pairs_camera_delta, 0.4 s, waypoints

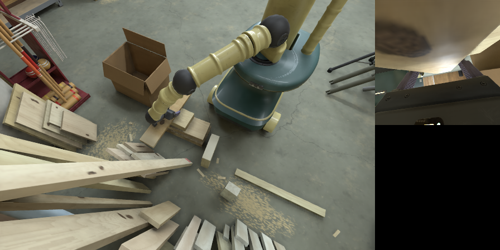R -99 -99 1183, 36 -25 90, -87 -42 24, 94. Camera 1112, 0 -50 -87

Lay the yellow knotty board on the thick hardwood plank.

position x=-1 y=+3 z=+7 rotation rx=+0.1 ry=+0.1 rz=+0.0 grip=-10
